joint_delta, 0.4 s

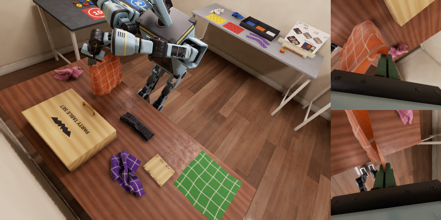R joints 149 17 -101 109 113 -102 87, 408 -101 294, 7 -38 -92, -5 -92 38, 2. L joints 139 -7 -110 41 135 -74 83, 615 -98 300, 5 -38 -92, 63 -71 32, 2. Torso joints 402. Base. Camera 1074 696 1005, -57 -29 -76, -63 75 19

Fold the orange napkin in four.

R500501500501500500500503 L500499500499500500500498 B500445501
